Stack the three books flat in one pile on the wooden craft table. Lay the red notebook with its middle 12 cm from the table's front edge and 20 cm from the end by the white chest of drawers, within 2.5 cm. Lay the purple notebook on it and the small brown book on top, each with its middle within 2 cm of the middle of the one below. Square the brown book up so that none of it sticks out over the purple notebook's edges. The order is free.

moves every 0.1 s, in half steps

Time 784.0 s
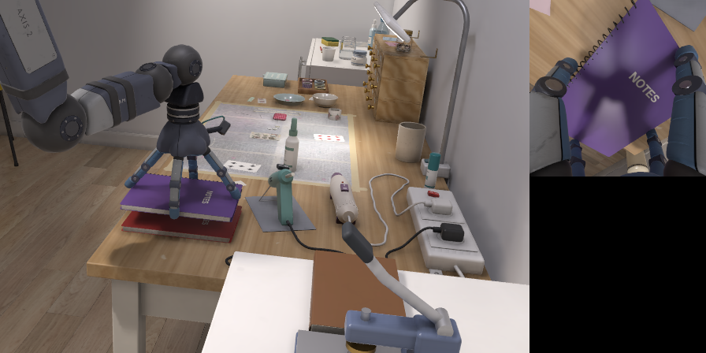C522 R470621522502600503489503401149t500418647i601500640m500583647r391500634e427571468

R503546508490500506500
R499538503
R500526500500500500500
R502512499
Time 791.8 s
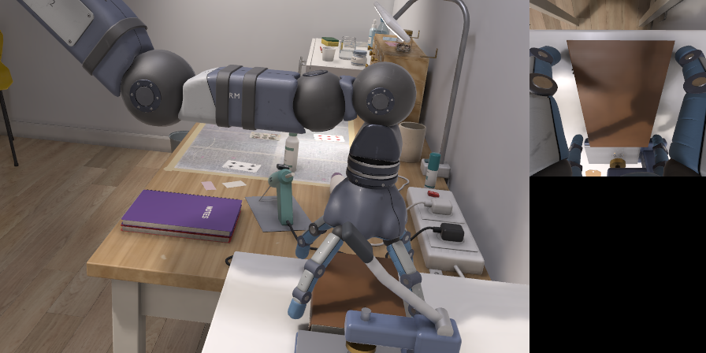C522 R536603414500600501563500422150t500401637i600500638m500600638r400500638e472547431

hold
Rt500498499m500499500r501500500
Rt500502502i496500503m500495503r505500503
Rt500506505i493500505m500492505r508500505
Rt500509507i490500507m500490507r510500507
Rt500510506i489500506m500489506r511500506
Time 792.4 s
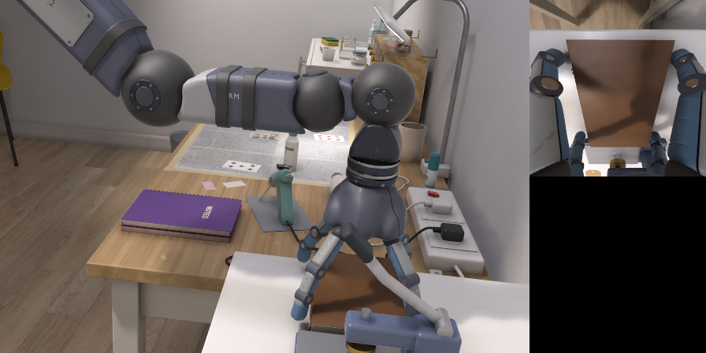C522 R536603414500600501563500422150t500405642i594500642m500593643r407500642e471547431

Rt500511505i488500505m500489504r511500504
Rt500510502i499500500m500501499r500501500
Rt500502500i492499503m499492503r508501503
Rt500510503i475498507m499474507r525501507
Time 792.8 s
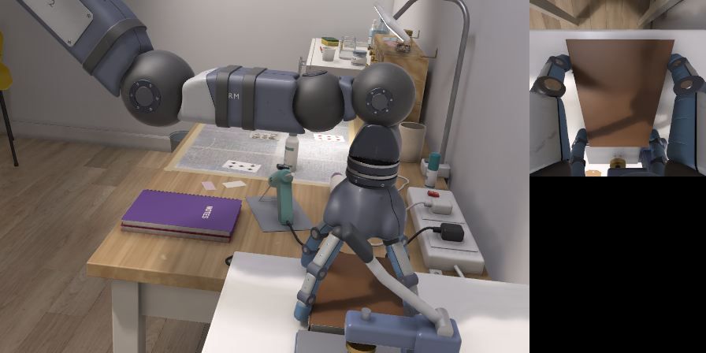C522 R536603414500600501563500422150t500413645i589502644m501590644r411500645e471547431

Rt500521505i458498508m499456508r542501507
Rt500525506i458497507m498456507r543503507
R498492501i462494506m493461506r539507506
R498476501t500524506i463490505m489465505r538510505
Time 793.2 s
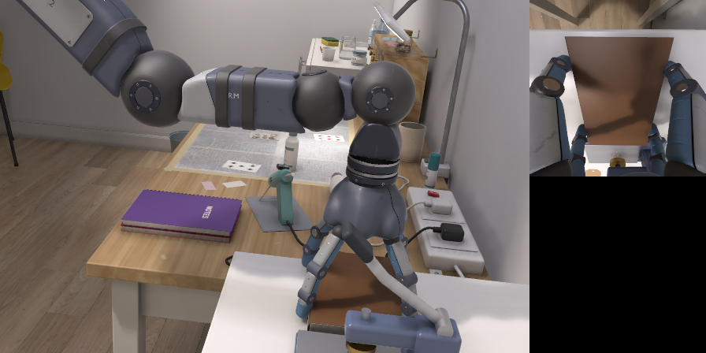C522 R536602414500600500563500422150t500414645i582506647m506580648r418494647e471547431

R501462509498498494500t500525505i464488504m488466504r537512504
R499456522494494483500i464486504m487466504
R490464537493490474500i464484504m486466504r537513504
R486476542492488469500
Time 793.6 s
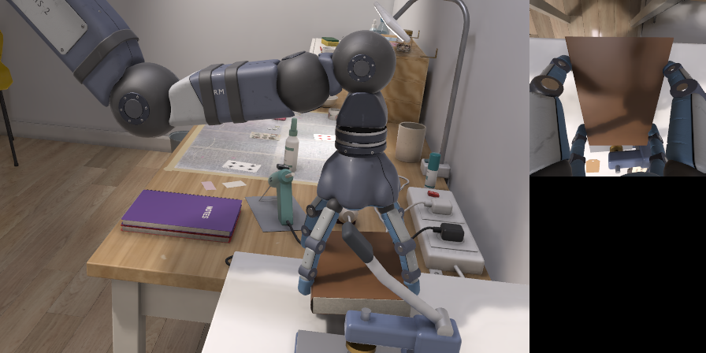C522 R535594418512599497565490425150t500414645i582505647m506580648r418494647e466553434

R486484537494488471500t501525505i465482504m484466504r537515504
R486488530494490475500t501525505i465480504m483466504r538516504
R491492520497494483500
Rt501525505i466478503m481466503r538517504
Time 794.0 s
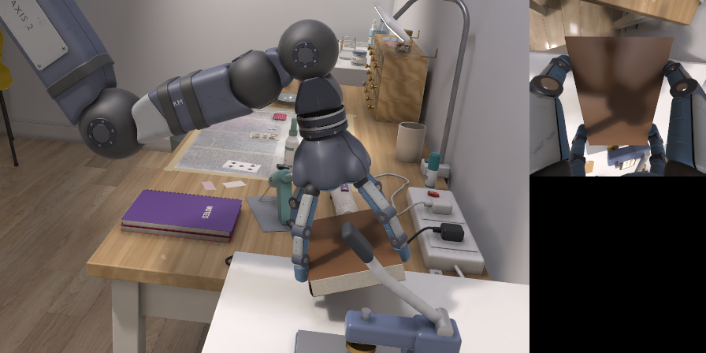C522 R533592425529595495567475430150t500414645i582505647m506580648r418494647e456562439

R501498502t501525505i466477503r538518504
Rt501525506i466476503m480467504r538519504
Rt501525506i466475503m479468503r538520504
R496498509500498496500t502526506i467474503m478468503r538521504
